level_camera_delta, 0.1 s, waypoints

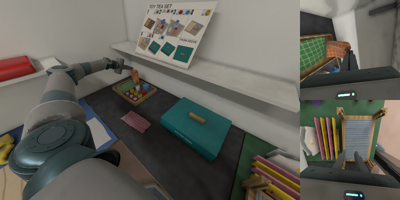R 515 397 -55, -2 100 2, -77 0 -64, 37. L -181 425 925, 60 46 66, 31 -89 33, 3. Base. Head 38 42. Camera 1380, 0 67 74, 100 0 0

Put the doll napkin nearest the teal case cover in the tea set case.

R500500500500500500500 L476522477485498515502 B500500500 E495501
